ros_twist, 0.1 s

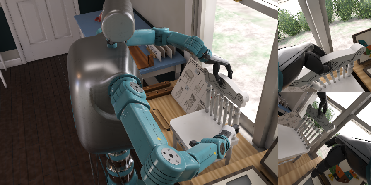R 416 -300 362, 34 25 -91, 73 54 42, 96, tips 15 -12 123, 21 106 124, 4 106 125. L 532 -34 464, 9 -43 -90, -99 -16 -2, 23, tips 15 -27 124, 23 -65 126, 7 -66 124. Base. Camera -70 -994 1216, 16 79 -59, 97 -25 -7

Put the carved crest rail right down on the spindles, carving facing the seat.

right_twist: {linear: {x: 0.000, y: 0.000, z: 0.000}, angular: {x: 0.00, y: 0.00, z: 0.00}}
right_gripper: {position: 0.096}
right_thumb: {thumb_x: 0.000, thumb_y: 0.000, thumb_z: 0.000}
right_index: {index_x: 0.000, index_y: 0.000, index_z: 0.000}
right_middle: {middle_x: 0.000, middle_y: 0.000, middle_z: 0.000}
left_twist: {linear: {x: 0.003, y: -0.005, z: -0.009}, angular: {x: 0.10, y: -0.01, z: 0.00}}
left_gripper: {position: 0.008}
left_thumb: {thumb_x: 0.000, thumb_y: 0.000, thumb_z: 0.000}
left_index: {index_x: 0.000, index_y: 0.000, index_z: 0.000}
left_middle: {middle_x: 0.000, middle_y: 0.000, middle_z: 0.000}
cmd_vel: {linear: {x: 0.000, y: 0.000}, angular: {z: 0.00}}
